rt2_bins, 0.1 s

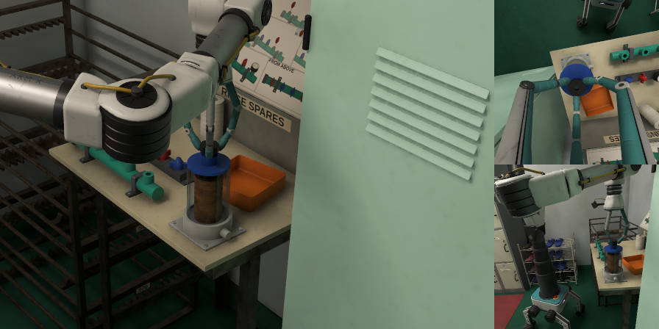R 567 -159 192, 0 0 -100, 36 93 0, 30, tips 0 -21 199, 18 10 199, -19 11 200. Base. Camera 63 -1421 951, 36 78 -50, 92 -40 5

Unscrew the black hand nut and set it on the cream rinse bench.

0 128 129 128 128 128 167 233 128 128 128 128 128 128 128 128 128 128 128 128
